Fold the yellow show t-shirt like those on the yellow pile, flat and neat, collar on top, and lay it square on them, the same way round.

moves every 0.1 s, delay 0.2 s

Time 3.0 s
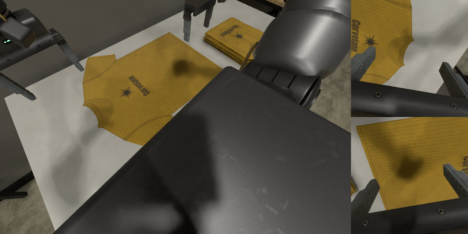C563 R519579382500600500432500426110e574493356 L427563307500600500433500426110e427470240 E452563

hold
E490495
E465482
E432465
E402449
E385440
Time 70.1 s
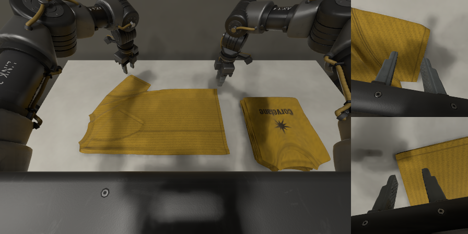C560 R554627375500600500500500400043e588536329 L437626395478597514554500584040e427541333 E500560

R500516501500500500497 L500518505
R501525503 L500528508
R501530505 L500534510
R501531504 L500534510
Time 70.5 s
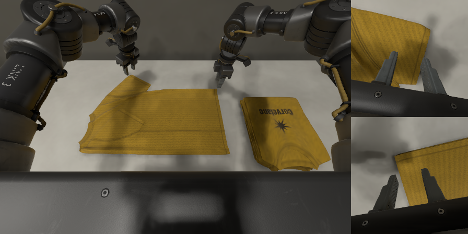C560 R554634376500600500500500400040e587540330 L437634397478597514554500584040e431546333 E500560

R500527503 L500530508
R500523501501500499500 L500525505
R500520500 L500521503
R500517500 L499518501
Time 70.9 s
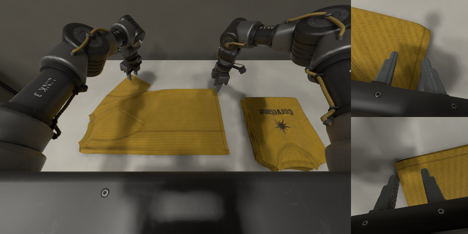C560 R554644377500600500500500400040e584548331 L437644400478597514554500584040e442559332 E500560

R500516500 L500516501
R500512500 L500511500
R500510500 L501508500500501500500
R500506500 L499504500
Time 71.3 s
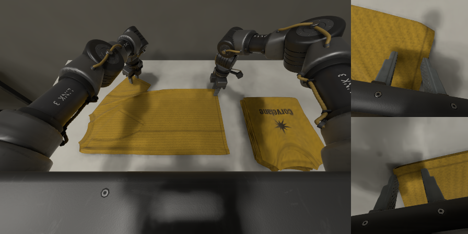C560 R554651377501600500500500400040e583552331 L437651400478597514554500584040e447566330 E500560

R499504500500500500497 L500504500
R500502500500500500496
R500502500500500500490
R500502501500500500503
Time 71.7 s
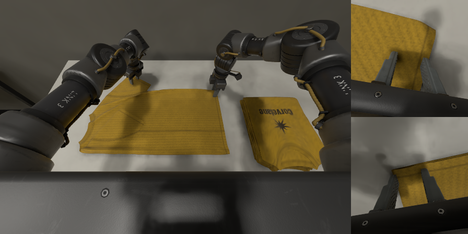C560 R554652377501600500500500400036e582553332 L437651401478597514555500584040e447567331 E500560

R500502501
hold
hold
hold
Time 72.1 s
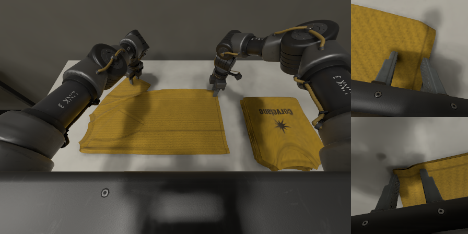C560 R554652377501600500500500400039e582553332 L437651401478597514555500584040e447567330 E500560

R500502499500500501496 L499503499500500500495
R500502499500500501492 L499503499500500500490
R500502498
R500502498500500500493 L499503499500500500497
R500502498 L499503498
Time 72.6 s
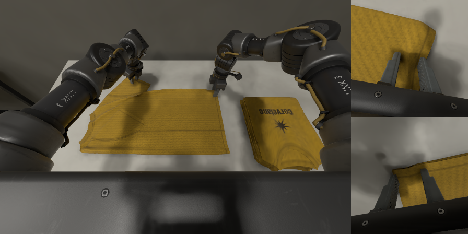C560 R554652377500600500500500400031e583553331 L436651401478597515555500584030e446567331 E500560

R500502498500500500496 L499503498499500500496
R500502498
R501503498500500500496 L500503499500500500496
R501502498 L499503498500500500500
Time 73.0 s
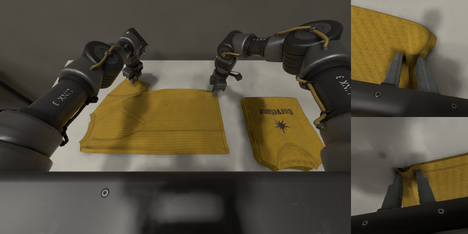C560 R554652376500600501500501400023e584553331 L436651400478597514555500584024e446567331 E500560

R500502498500500499497 L499503498500500500495
R500502498 L499503498
R500502498500501500495 L499503499499500500496
R500502498 L499503498e497500500
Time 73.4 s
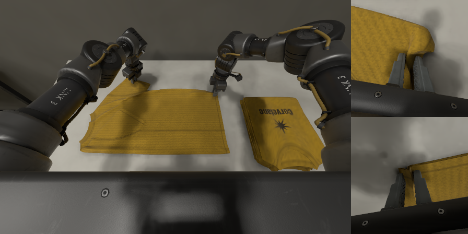C560 R554652376501600501500501400016e585553331 L436651400478596515555499584015e443565331 E500560

R500503498499500500494 L500503498500500500494
R501502497499500500494 L499503498500500500494
R500502497 L498503498
R500502497500500500500
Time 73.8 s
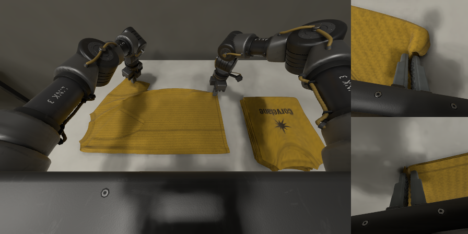C560 R554651375500600500500500400005e585553331 L436651399478596515555499584004e440563332 E500560

hold
R500502500500500500490
hold
hold
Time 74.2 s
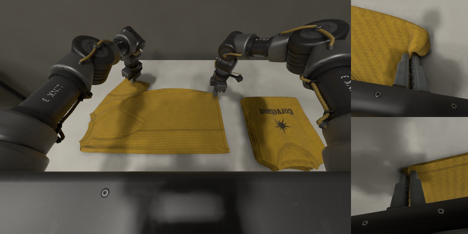C560 R554651374501600501500501400004e586552331 L435651399478596515555500584004e440563332 E500560

R500501499e500497500 L499500497499499500500
R500498498501500500500 L499496495500498500500
R500495496502500500500 L498490492500497499500
R500492494502500500500 L498483489501496499500
